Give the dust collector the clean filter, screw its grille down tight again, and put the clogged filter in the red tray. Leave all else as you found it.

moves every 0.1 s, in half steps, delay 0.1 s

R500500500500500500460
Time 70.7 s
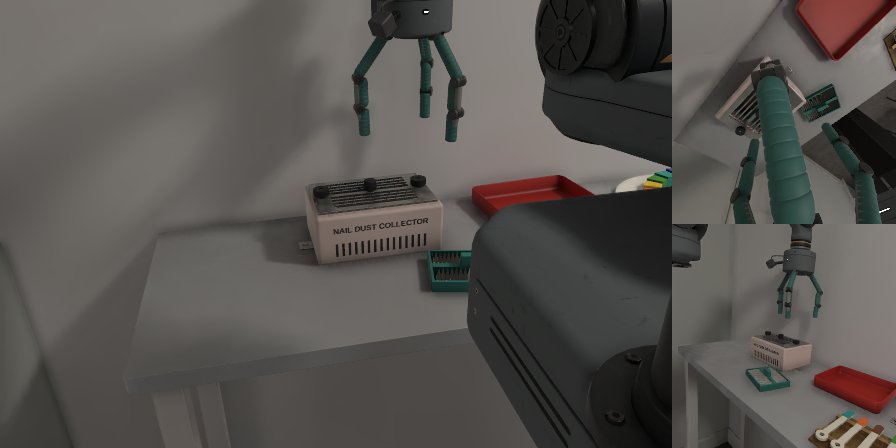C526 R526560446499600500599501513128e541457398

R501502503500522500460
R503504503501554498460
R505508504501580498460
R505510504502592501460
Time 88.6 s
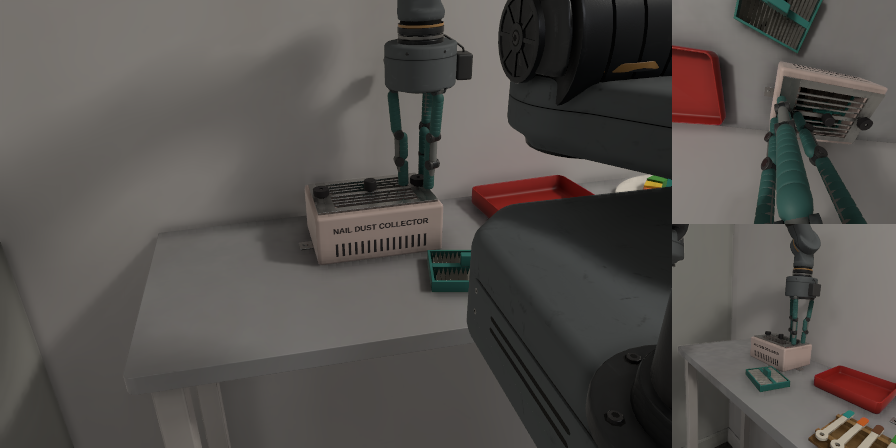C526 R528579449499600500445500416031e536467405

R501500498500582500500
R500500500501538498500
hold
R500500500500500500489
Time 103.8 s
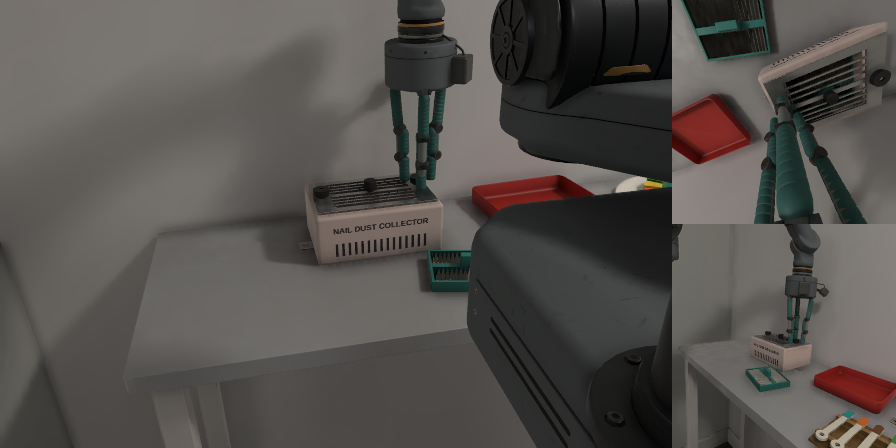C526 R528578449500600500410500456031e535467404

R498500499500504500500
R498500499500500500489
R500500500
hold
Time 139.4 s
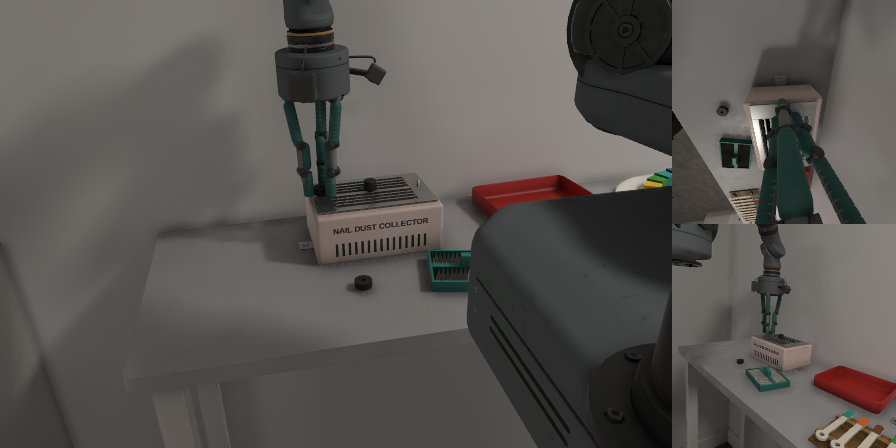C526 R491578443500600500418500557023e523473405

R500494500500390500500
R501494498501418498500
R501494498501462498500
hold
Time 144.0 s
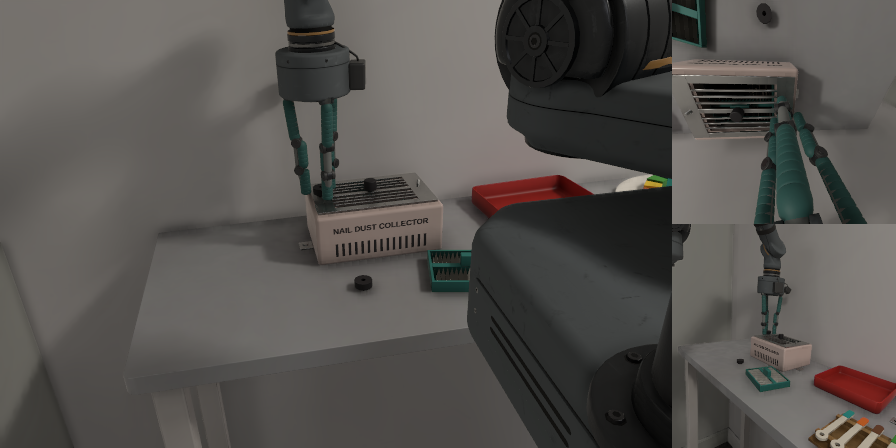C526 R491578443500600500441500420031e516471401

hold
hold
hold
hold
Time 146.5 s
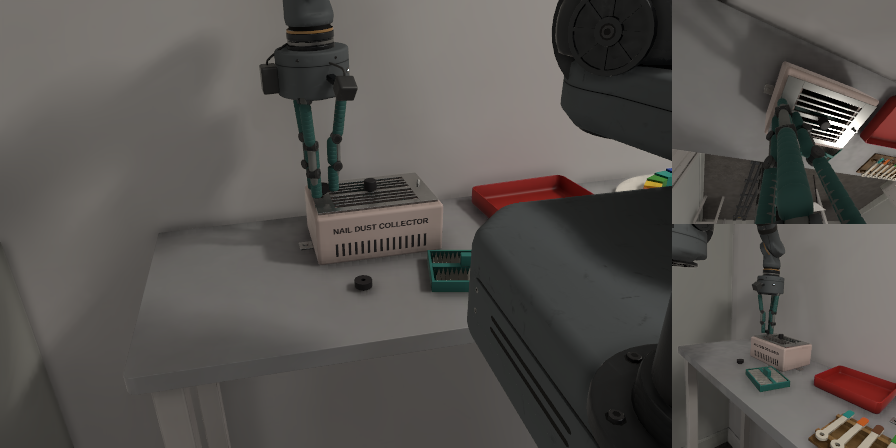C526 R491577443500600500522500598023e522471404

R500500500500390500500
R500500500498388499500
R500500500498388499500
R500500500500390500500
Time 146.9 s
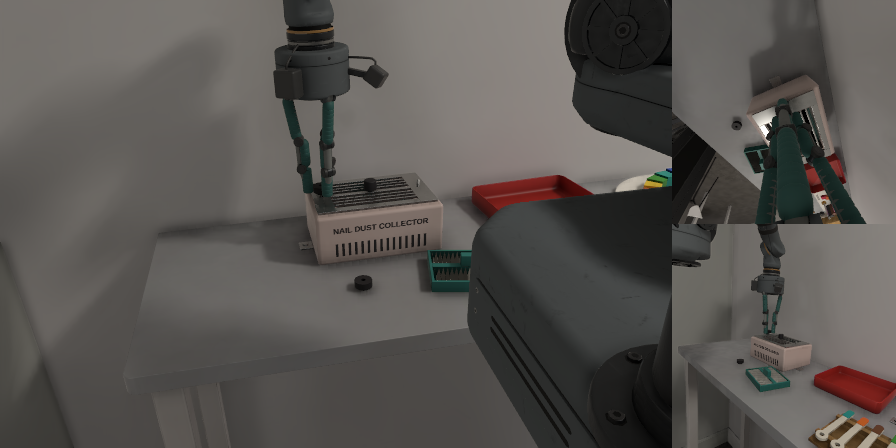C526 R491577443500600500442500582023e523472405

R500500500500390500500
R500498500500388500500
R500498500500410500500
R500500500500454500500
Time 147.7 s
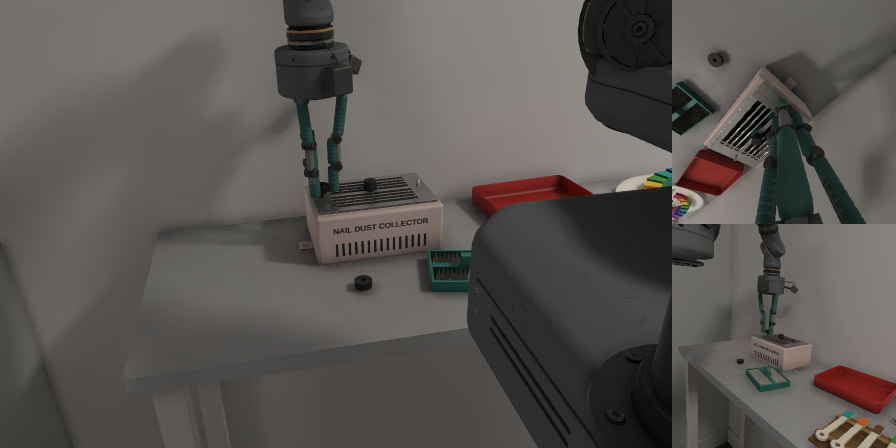C526 R491577443500600500400500492023e524473405

R482472497500510500500
R461474495500522500500
R438486493501544498500
R424500491501562498500
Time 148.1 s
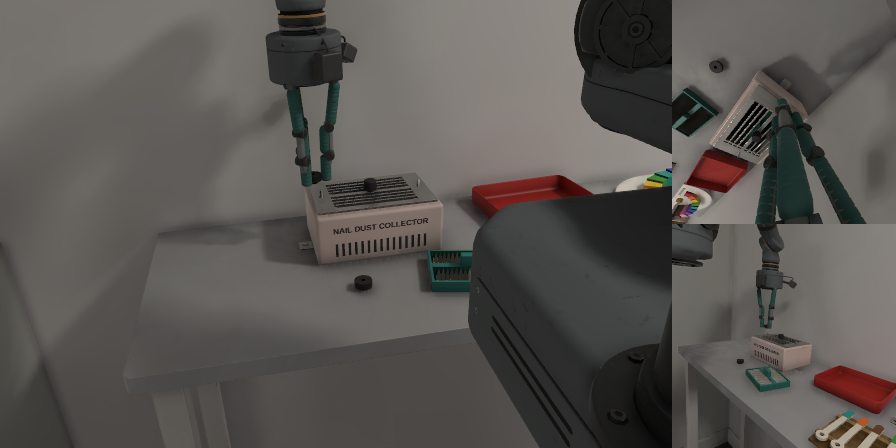C526 R487572442500600500400500500023e522472403

R425518489502568501500
R436534492502564501500
R455546495501558503500
R471558497501556503500
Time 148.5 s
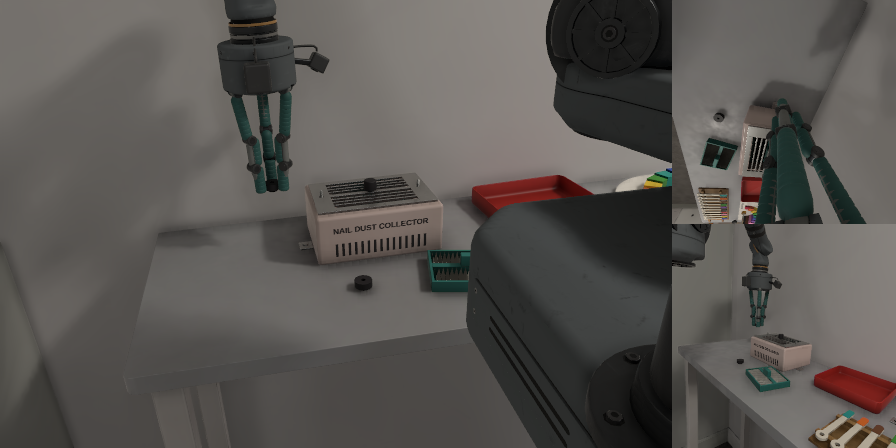C526 R472575440501600500411501546023e510479402

R487570499501562503500
R496576500502564501500
R500570500502548501500
R500558500501528503500
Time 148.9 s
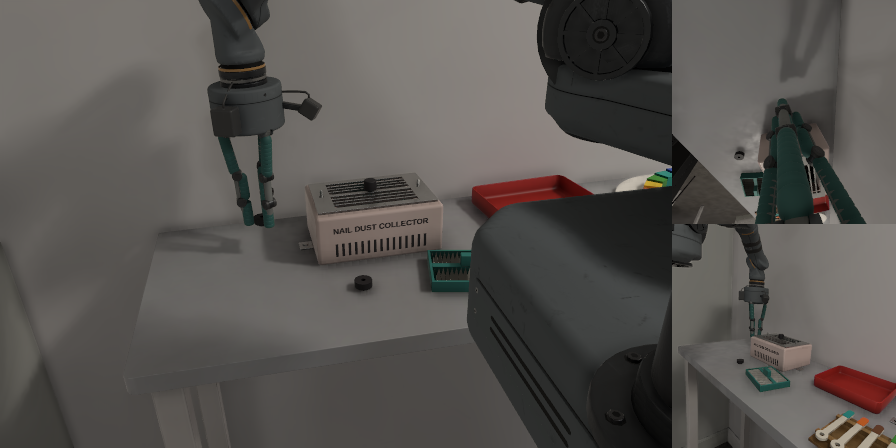C526 R468590439501600500440501580023e505489404

R502540501499514502500
R502524501
R499510502
hold
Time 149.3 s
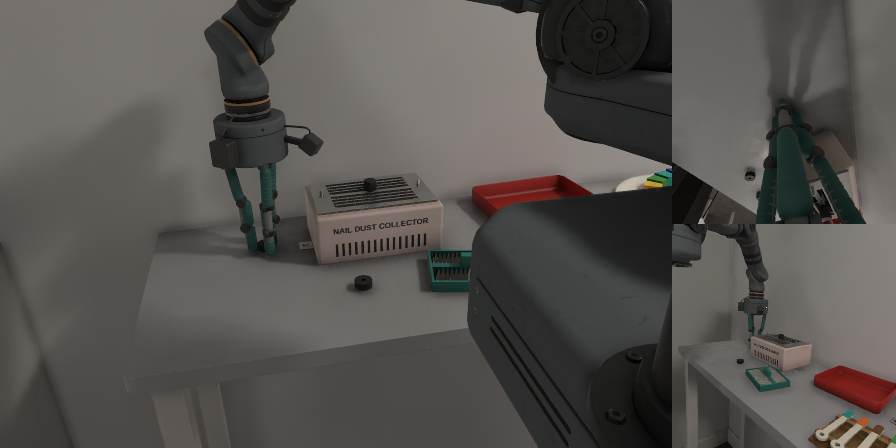C526 R468599439500600499452501588023e504494406

hold
R500502500500498500512
hold
hold
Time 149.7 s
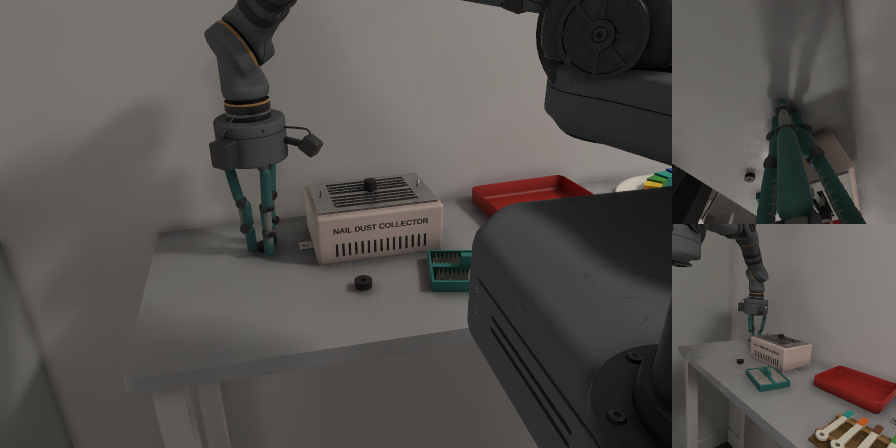C526 R468599439500600500452500588023e504494406

hold
hold
hold
R500488500500502500509
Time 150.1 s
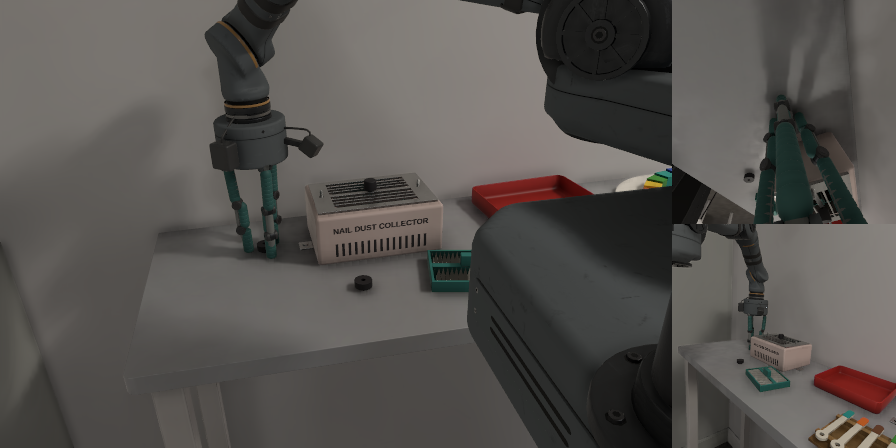C526 R468600439500600500451500587035e504494406

R500464500
R500438500500512500500
R500418500501528498500
R504418500501538498500
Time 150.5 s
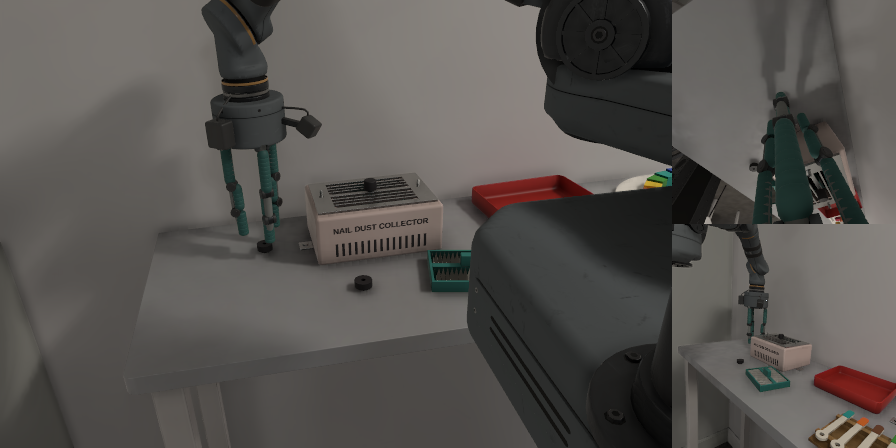C526 R468590440500600500458500591044e505489404

R508430501500540500500
R523444503500540500500
R541452505500540500500
R561460509500546500500
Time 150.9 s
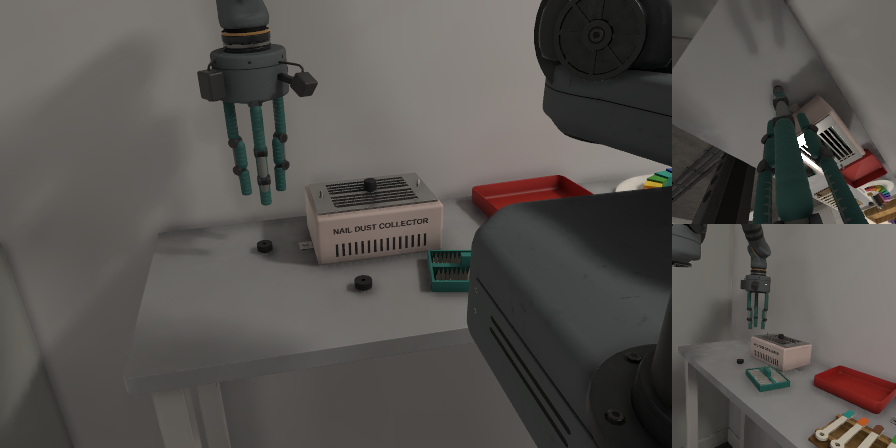C526 R471575440500600500486500599044e509479402

R581468513498554499500
R594478514498560499500
R602486515498562499500
R600496514500560500500
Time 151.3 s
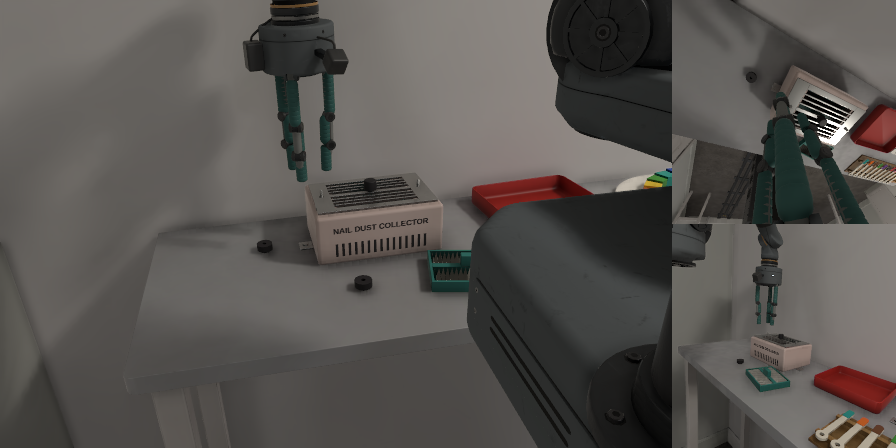C526 R489569443500600500528500596044e520469402

R594506514500554500500
R576514509498538499500
R551518507498520499500
R526516504
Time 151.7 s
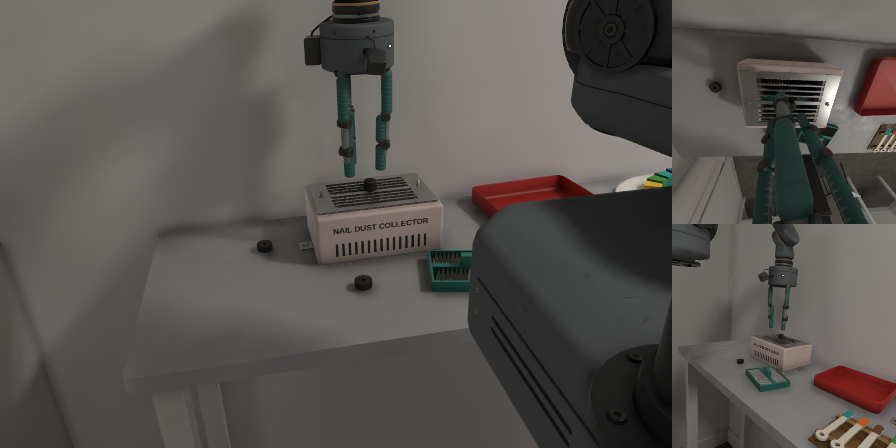C526 R507571445499600500559501581044e533464404

R508510501
R503504499501500498500
R500500500
hold
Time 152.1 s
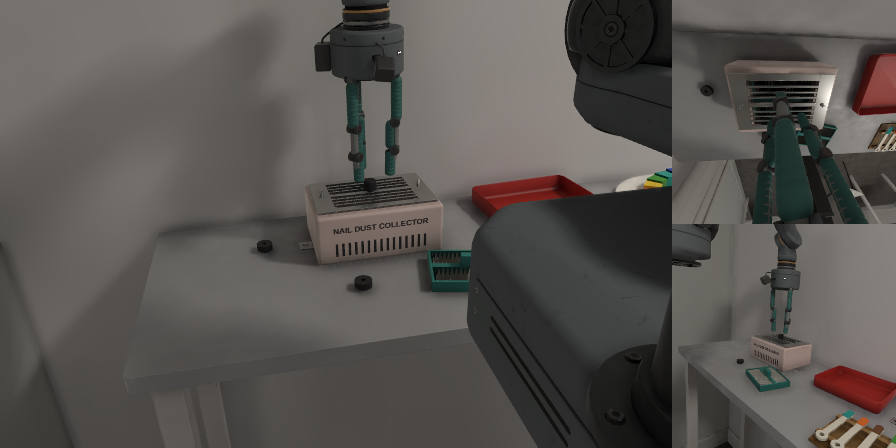C526 R510573446500600500560500580044e534465405

hold
hold
R500516500500500500488
R498532499
R498532499
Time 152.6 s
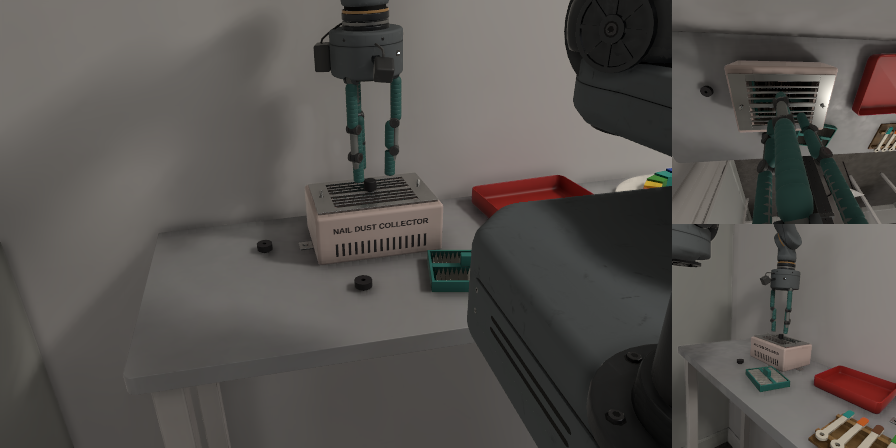C526 R510574446500600500560500580043e534465405

R499522502
R500510500
hold
R500500500
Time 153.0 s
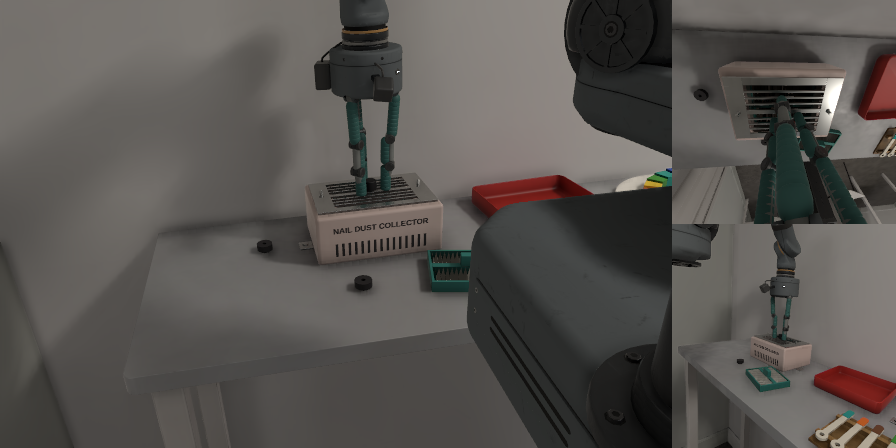C526 R509579446500600500560500580032e533468407

R500500500500500500481
hold
hold
hold
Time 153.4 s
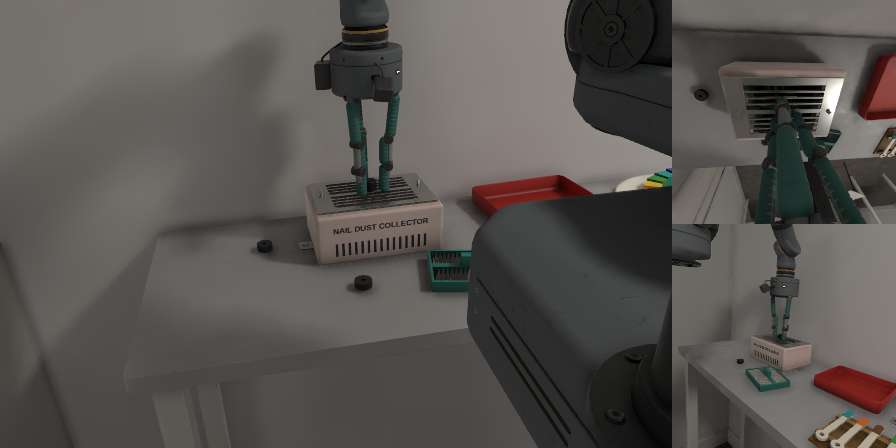C526 R509579446500600500560500580024e533468407

hold
hold
hold
R500500500500500500494
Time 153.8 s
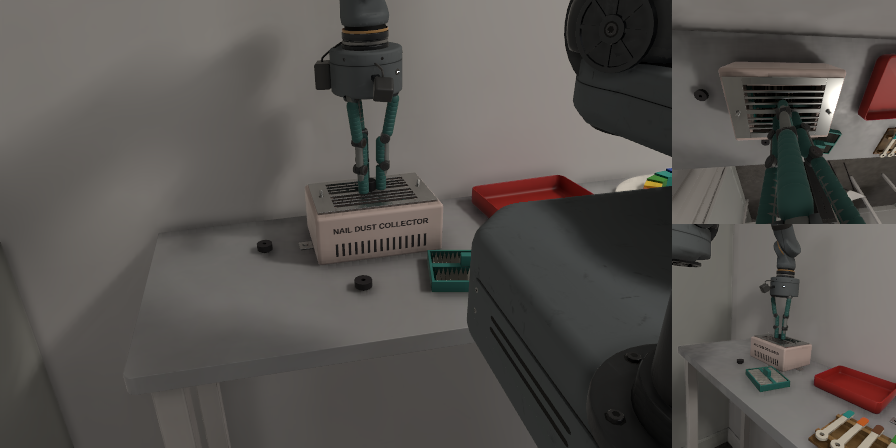C526 R509579446500600500560500580018e533468407

hold
hold
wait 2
R500490500
R500478500
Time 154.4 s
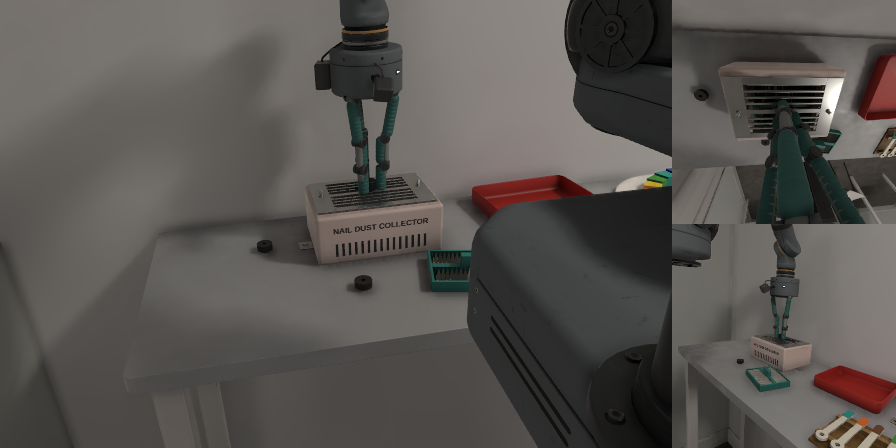C526 R509579446500600500560500580018e533468407

R499464497
R494458493
R480458481
R466464467
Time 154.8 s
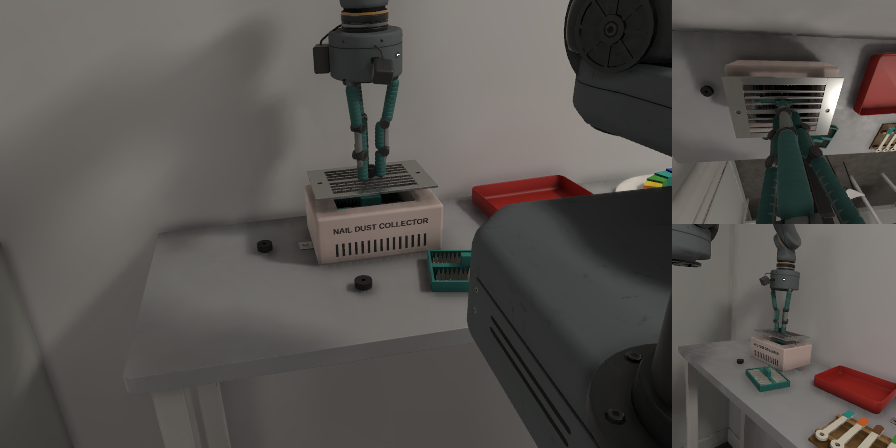C526 R509572445500600500560500580018e534464404

R449472450
R437478436
R429488429
R425496423
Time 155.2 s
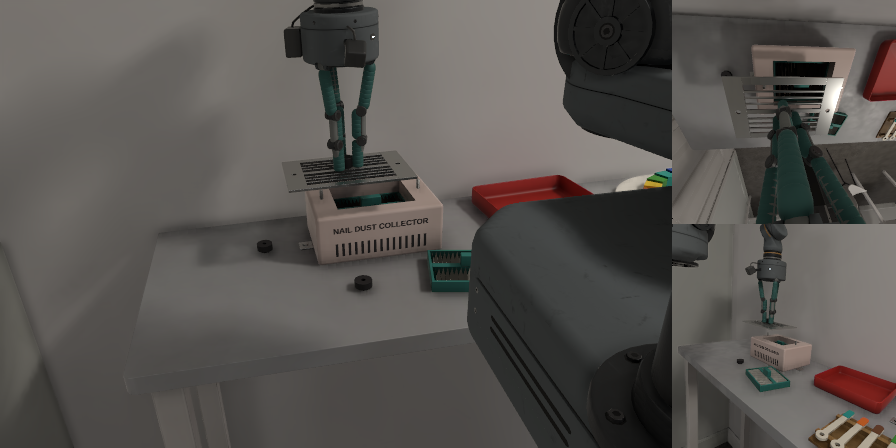C526 R499565435500600500560500580018e529460396

R423502422
R421508421
R423514424
R426520425
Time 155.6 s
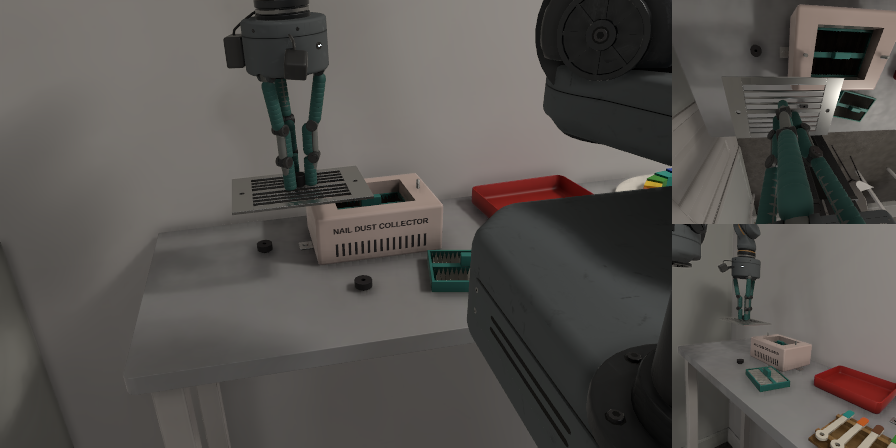C526 R482566418501600500560500580018e518458387

R434526433
R445532444
R463538464
R480546481
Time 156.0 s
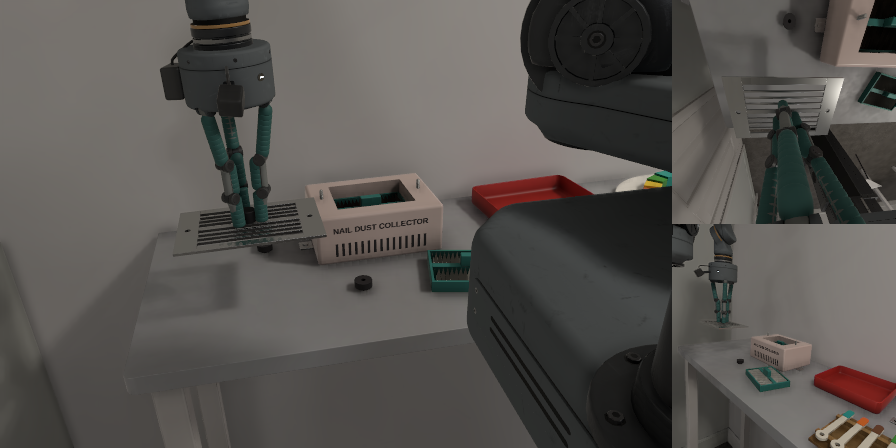C526 R468571404501600500560499580018e507461380

R494566493
R498586499499498502500
R500588500
R500574500
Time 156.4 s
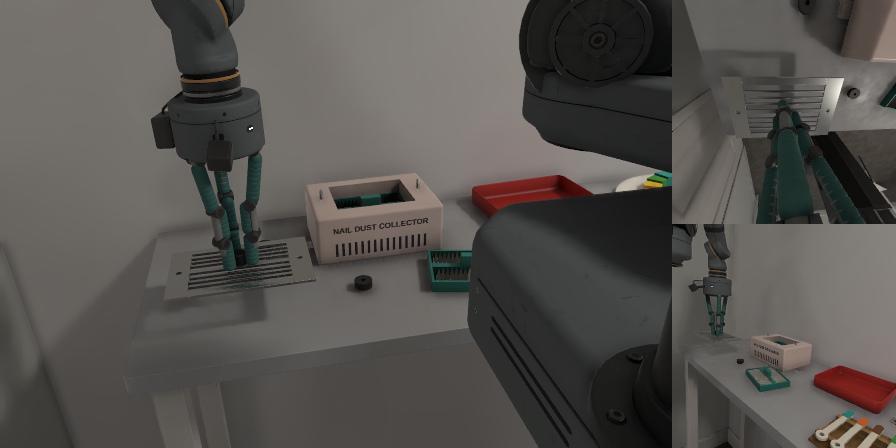C526 R466586401501600500560500580018e500469382

R502552501
R502532501
R500514500
R500504500
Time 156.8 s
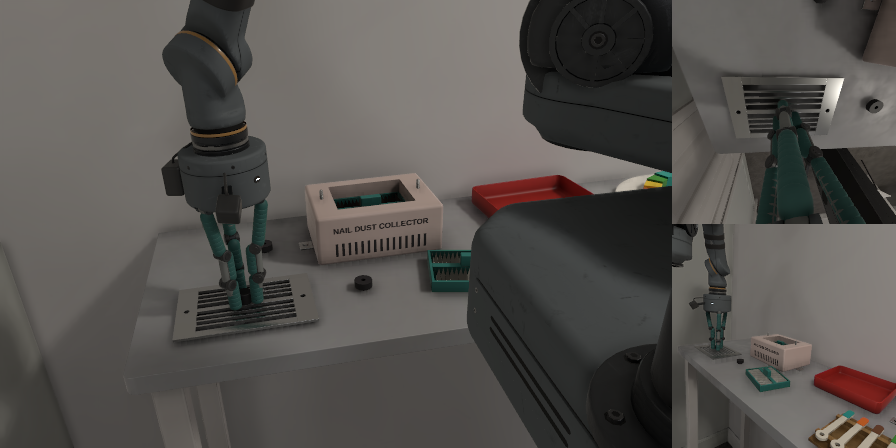C526 R466598401500600500560500580018e495476385

hold
hold
R500500500
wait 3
R500500500500500500512
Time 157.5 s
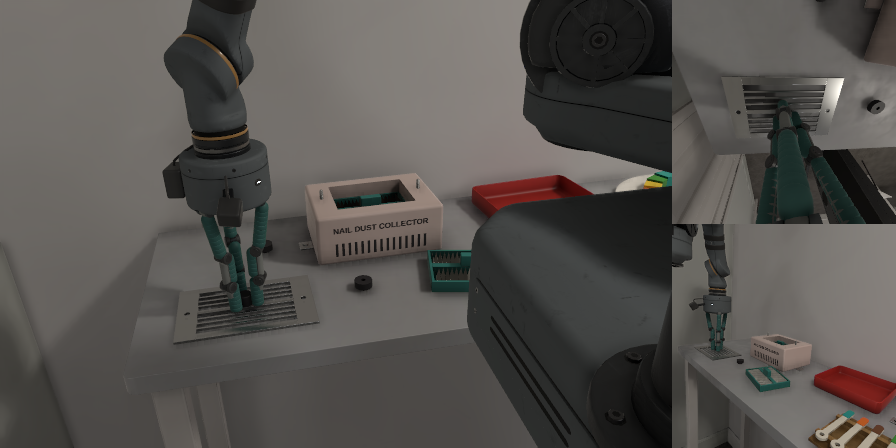C526 R466598401500600500560500580018e495476385

hold
hold
hold
R500492500500500500516
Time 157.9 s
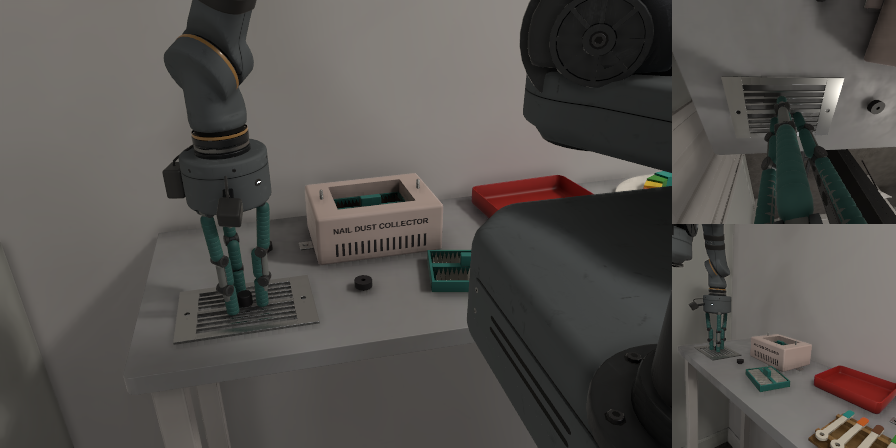C526 R466598401500600500560500580030e495476385

R499470502
R504450506500502500500
R511438511500504500500
R520434519500504500500
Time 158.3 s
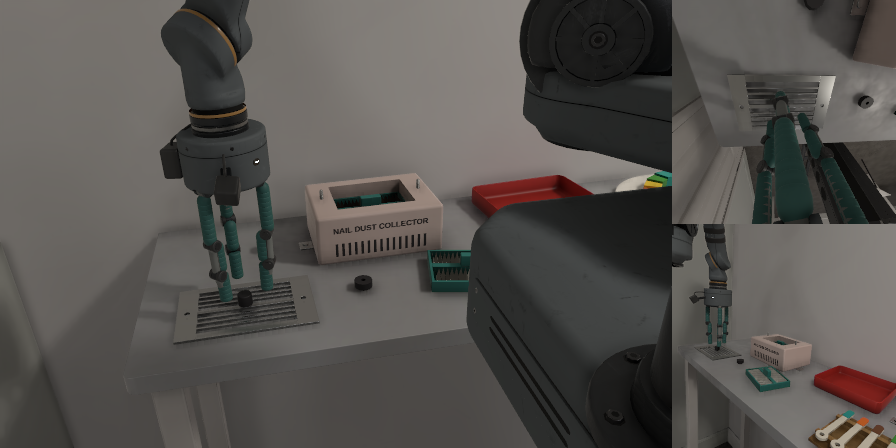C526 R466591402500600500561500580046e498472384

R531436530500506500500
R544440541500510500500
R555448552498512499500
R562456561499510497500
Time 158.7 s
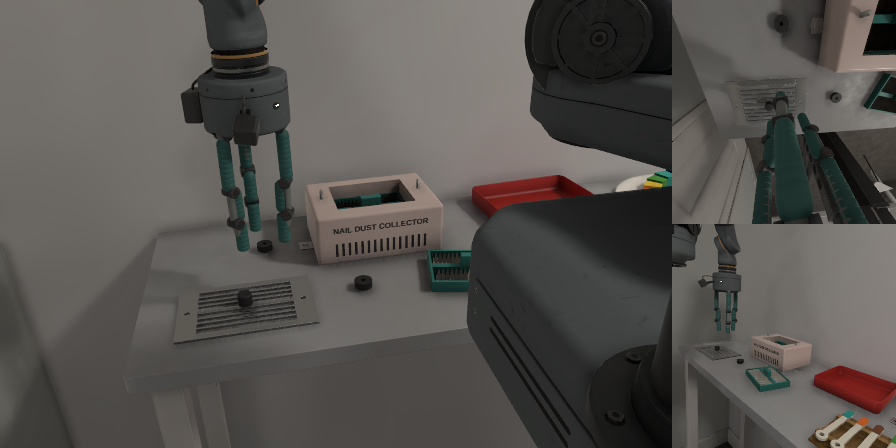C526 R474577409499600500565500576046e508463384

R568464568501510498500
R571474569500512500500
R576484573500512500500
R576494575501510498500
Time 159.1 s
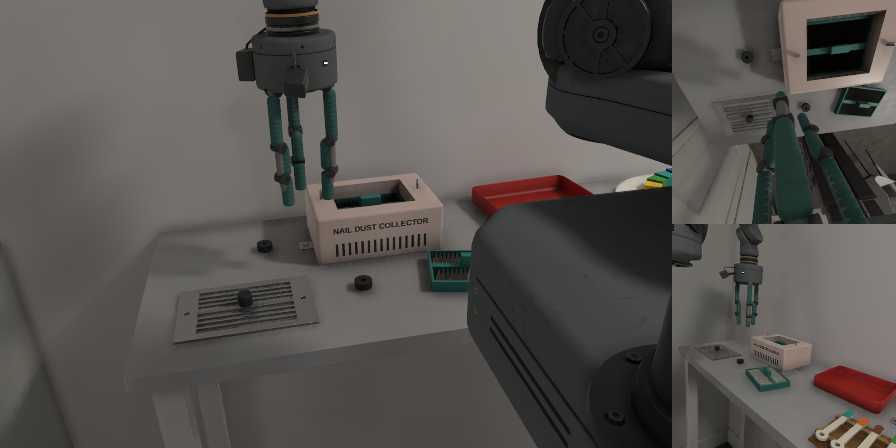C526 R489570424499600500571501570046e520460390

R576504573501512498500
R570514569500510500500
R563526559500508500500
R547532544501506498500
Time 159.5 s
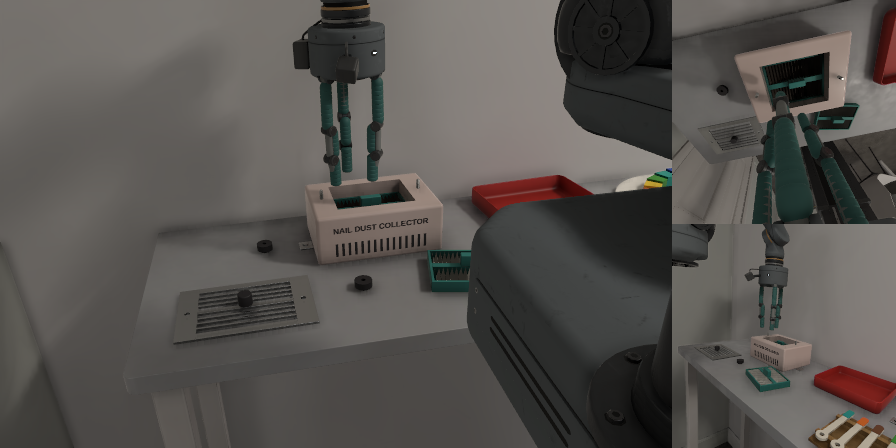C526 R504571439500600499576501565046e530462400

R526534527
R512530513
R505516504502502501500
R502504501
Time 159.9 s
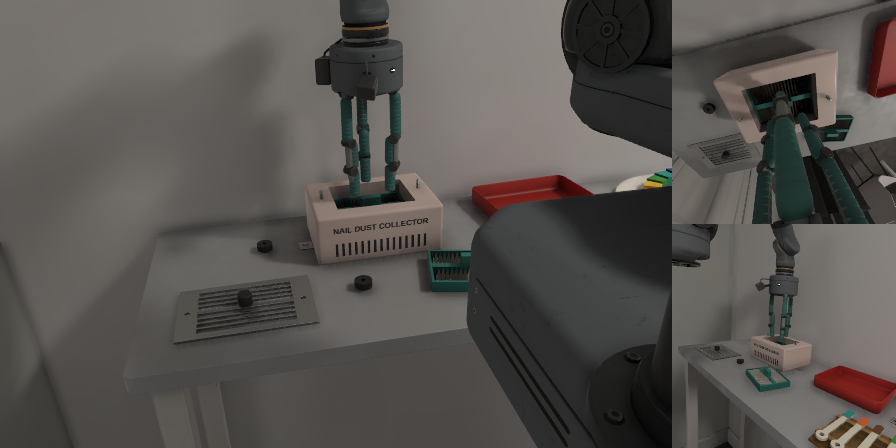C526 R510578445500600499578500563046e533466406

R500500500
hold
hold
R500518500500500500492
R500532500
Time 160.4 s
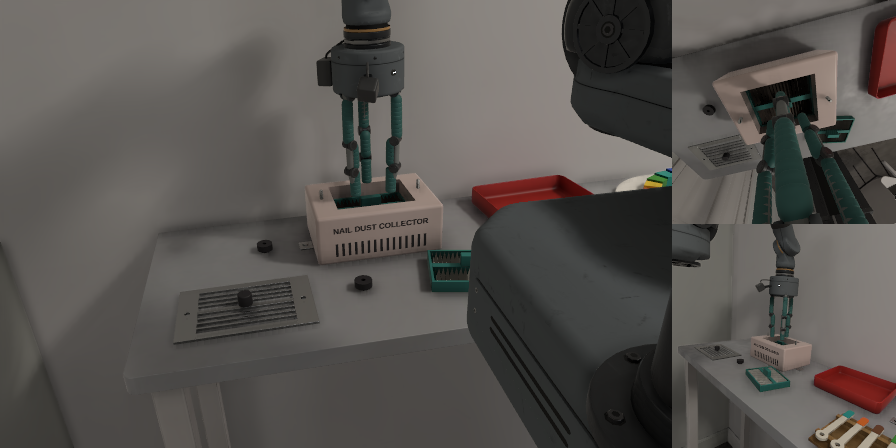C526 R510578445500600500578500562046e533466406

R498534499
R498524499
R501512498
hold
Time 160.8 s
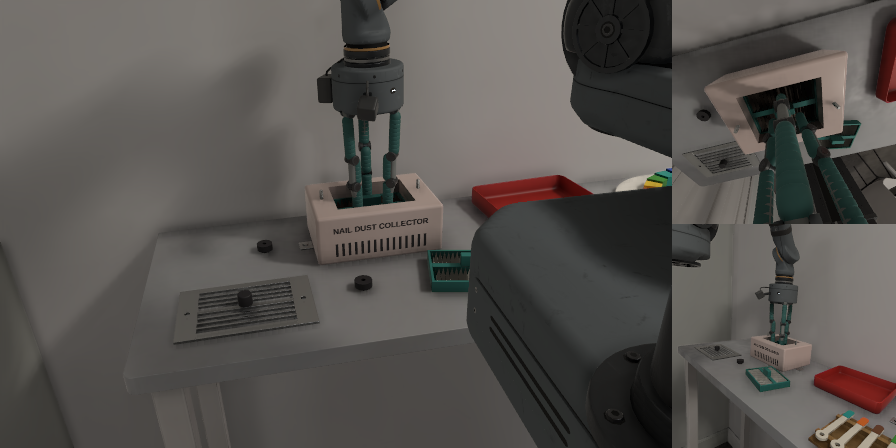C526 R510585445500600500578500562038e531470409

hold
R499500502500500500476
hold
R500500500
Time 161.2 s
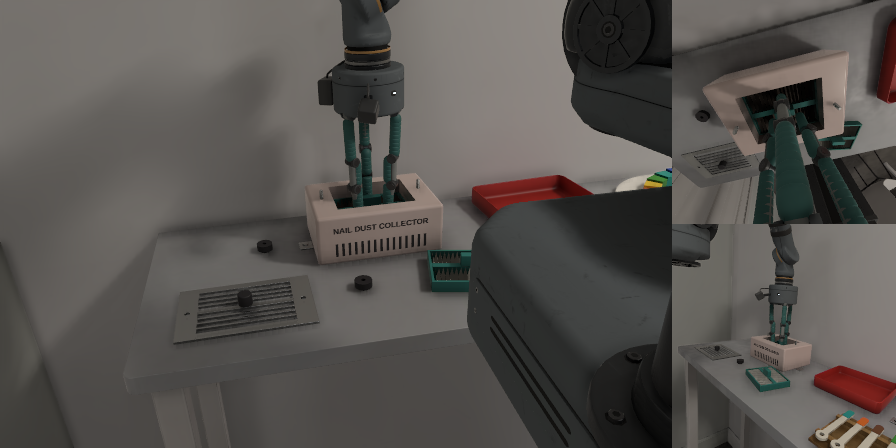C526 R510585445500600500578500562037e531470409

hold
hold
hold
hold
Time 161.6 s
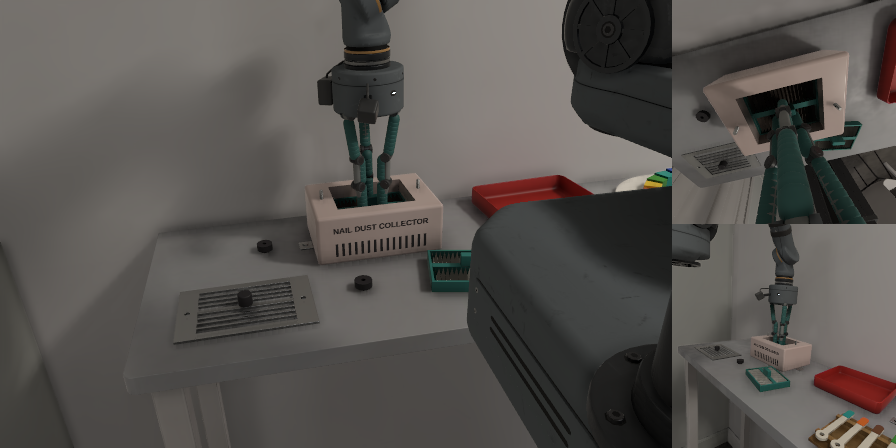C526 R510585445500600500578500562019e531470409

R502500501500500500494
hold
hold
hold
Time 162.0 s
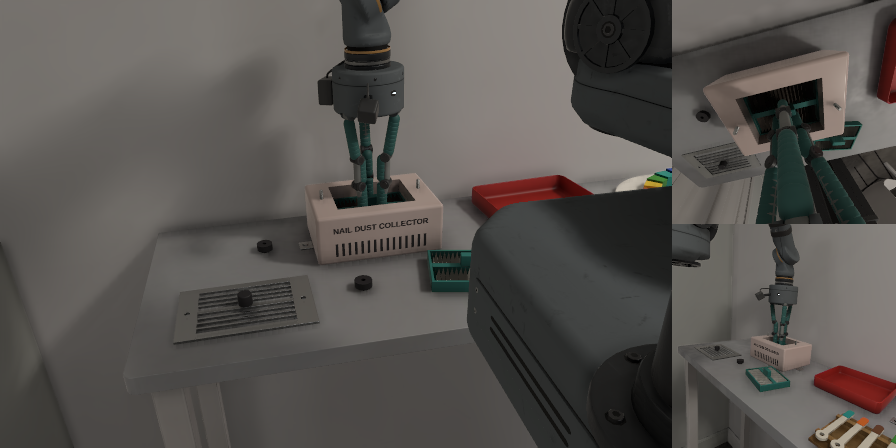C526 R510585445500600500578500562019e531470409

hold
R500480500
R500462500
R500454500
R500454500
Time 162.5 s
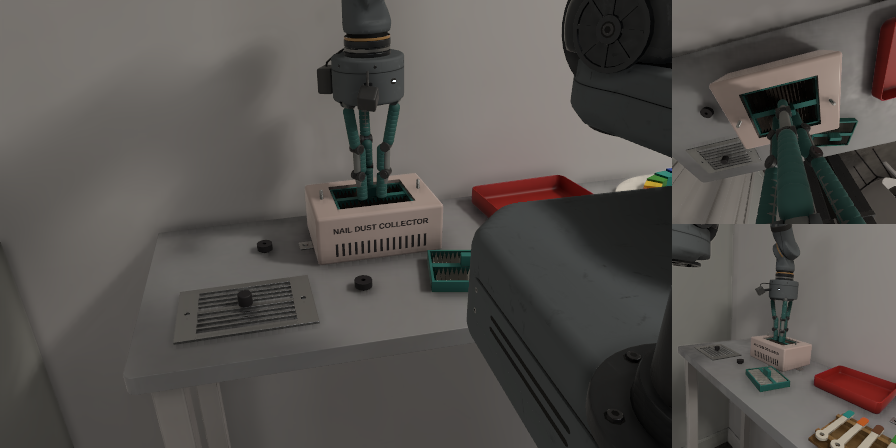C526 R510580445500600500578500562019e532468407

R502450501
R507448503
R529458507
R558472512
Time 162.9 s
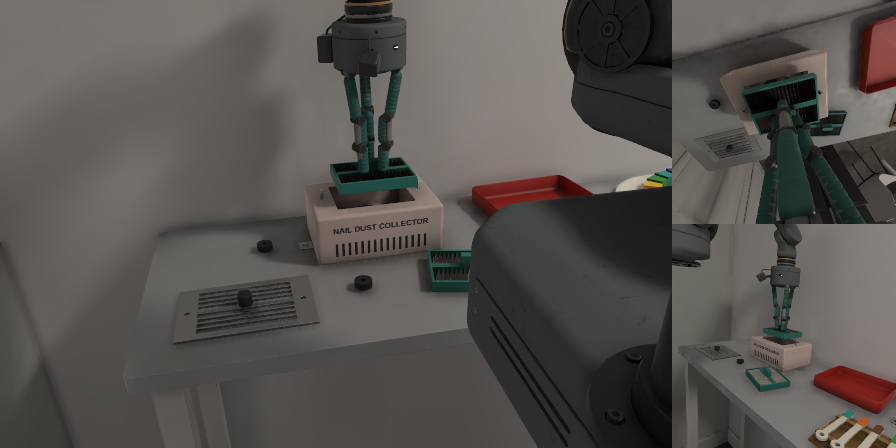C526 R511569445500600500578500562019e535463403

R586482517498498499500
R603488522
R610494522500498500500
R610500522500498500500
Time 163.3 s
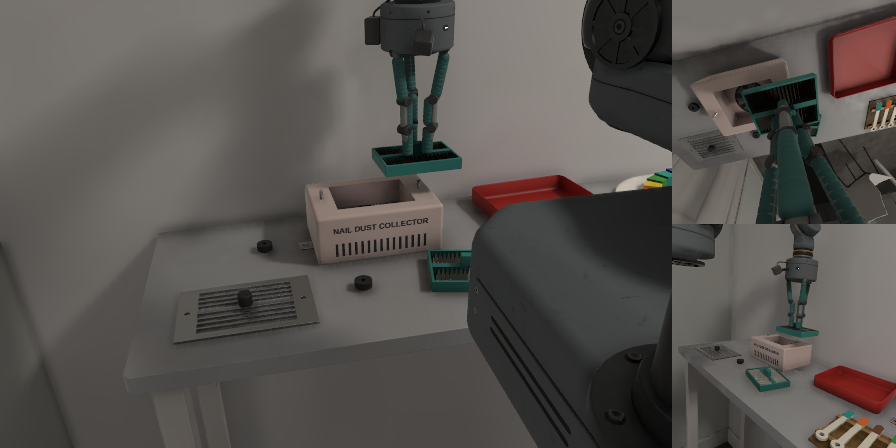C526 R530566449500600500577500563019e546459404

R610506522499498497500
R610510522499498497500
R608516521500498500500
R605522522500496500500
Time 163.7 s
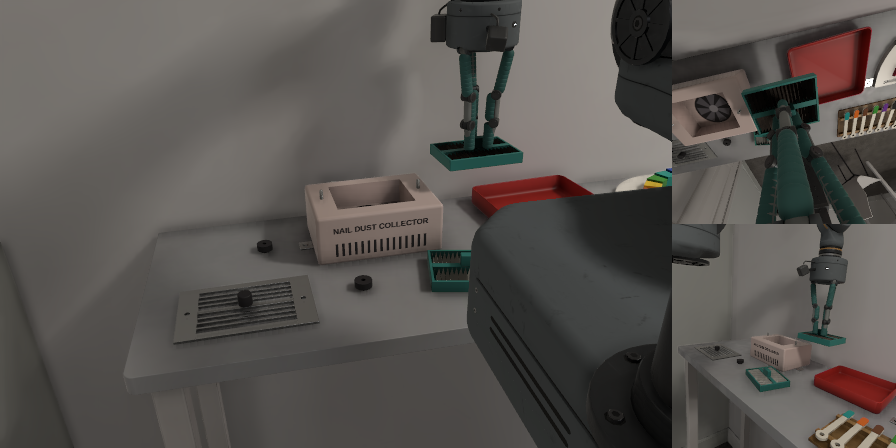C526 R554567454500600499576500565019e561459407

R597532521
R585540519
R568546514503498499500
R552548510
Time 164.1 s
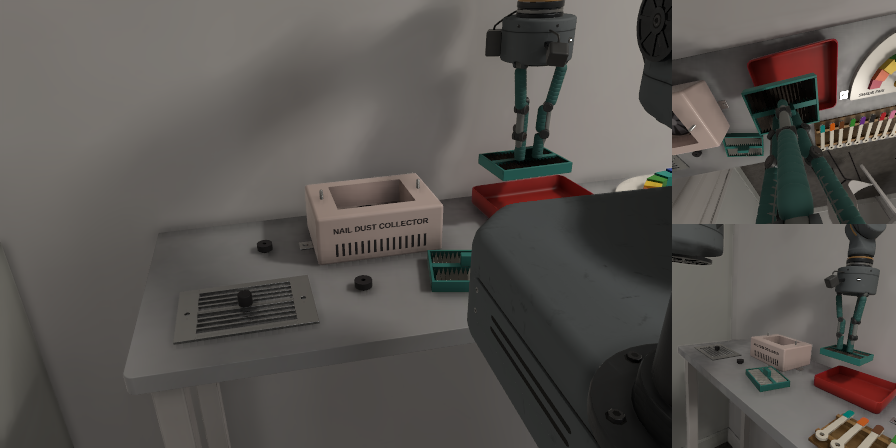C526 R574575459500600499575501566019e574464412

R532546506
R516540504
R504524501
R500508500500500500500
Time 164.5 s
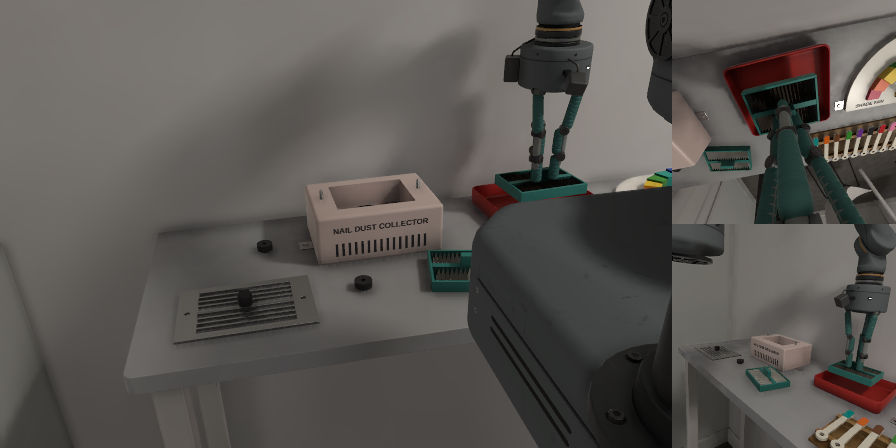C526 R580584460500600500575500566019e579470417

hold
hold
R500516500
R500534500
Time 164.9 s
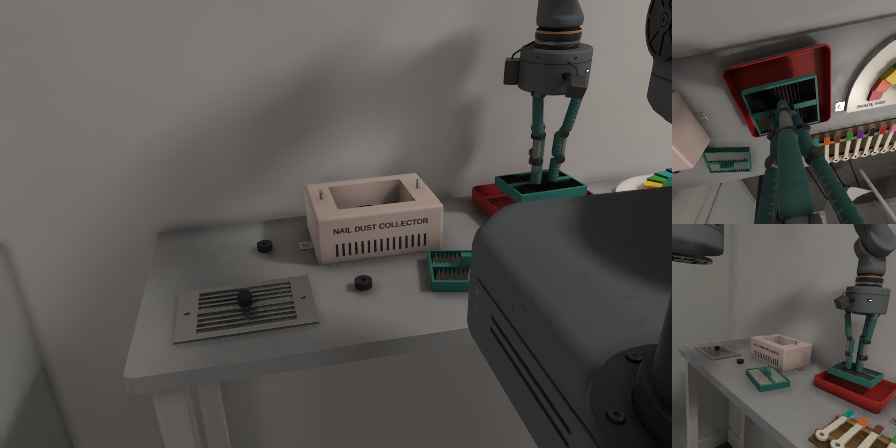C526 R580585460500600500575500566019e579470417

R500540500
R500536500
R498526499
R498516499
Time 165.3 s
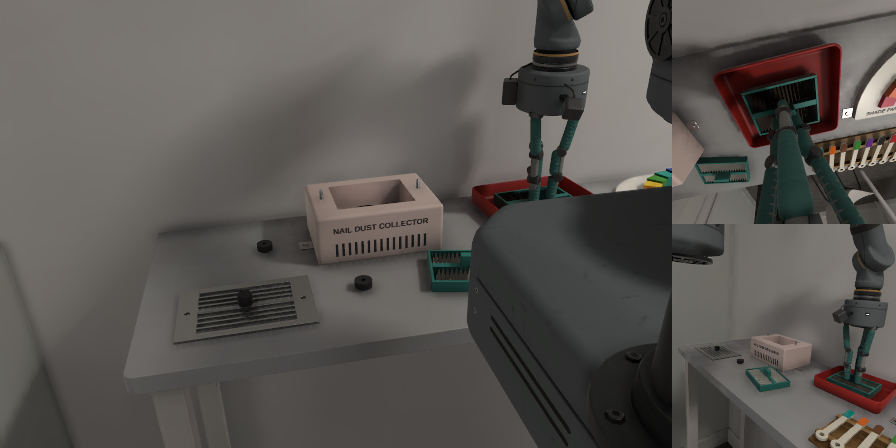C526 R580593460500600499575500566019e579475420

R500508500
hold
hold
R500500500
hold
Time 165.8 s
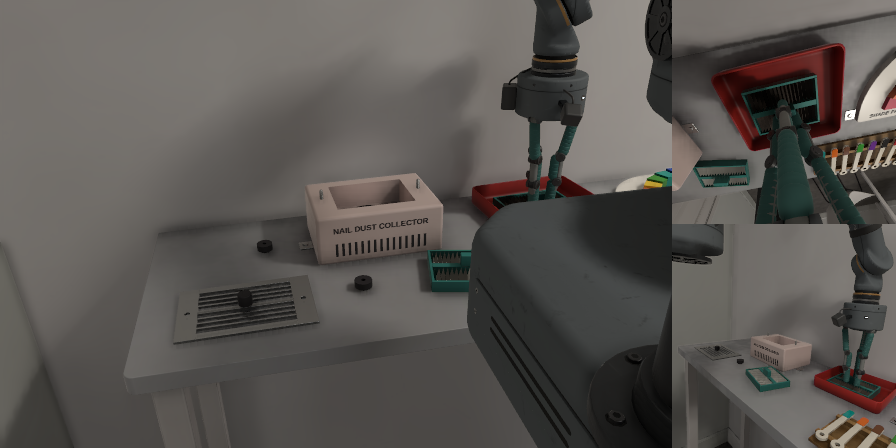C526 R580594460500600500575500566019e579476421

hold
hold
R500500500500500500511
hold
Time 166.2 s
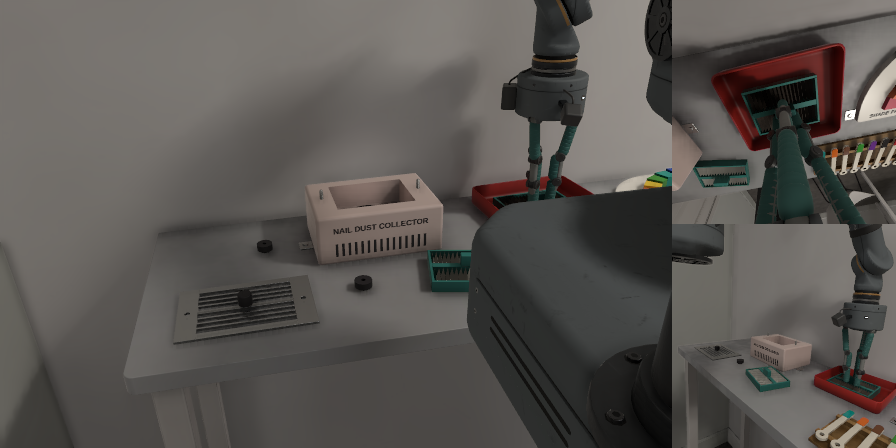C526 R580594460500600500575500566019e579476421

hold
hold
R500494500500500500516
R501478498
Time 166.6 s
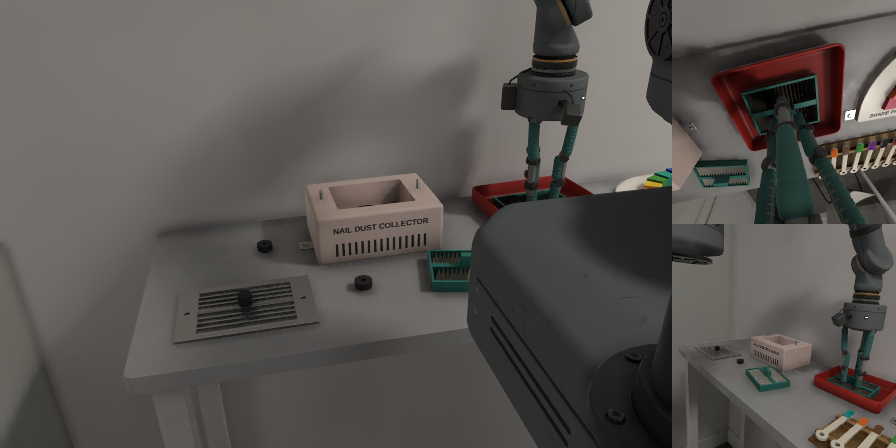C526 R580594460500600500575500566031e579476421

R495464491
R483462478500502500500
R466466461500506500500
R449472443500510500500
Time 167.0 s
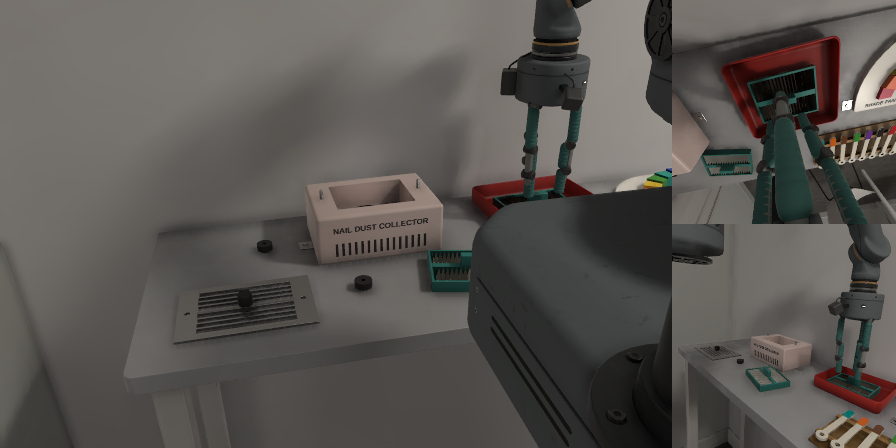C526 R578587456500600500576500565046e578471418

R439480431498514499500
R435486425498516499500
R435492425499516502500
R436498423499516502500
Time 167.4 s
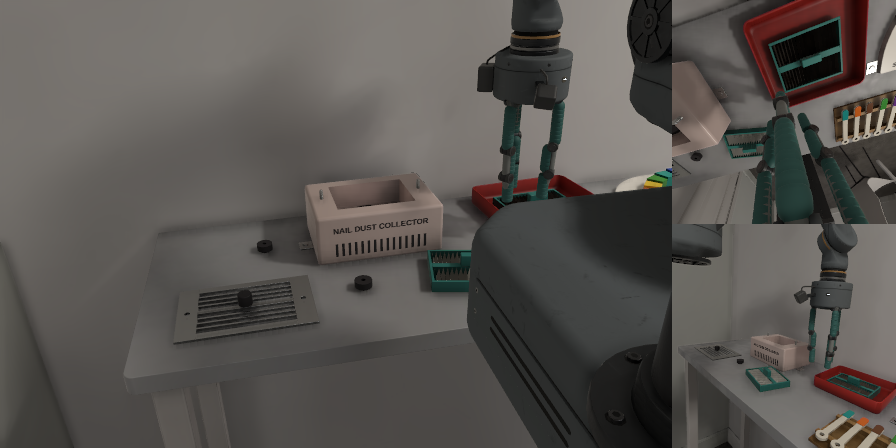C526 R565583441500600501582499557046e569461409

R436502423497514501500
R433504424497514501500
R437510425498514499500
R444514430498514499500
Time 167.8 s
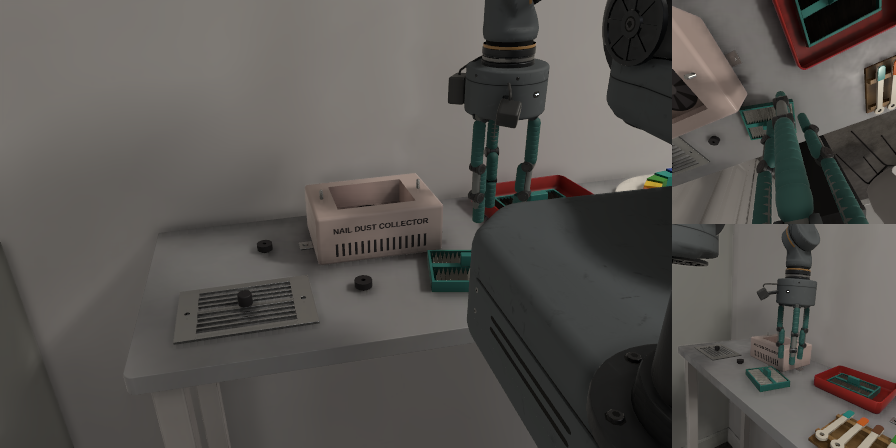C526 R551583425500600501588500547046e559456402

R453518445497510501500
R467522463499506502500
R483520478
R493510491
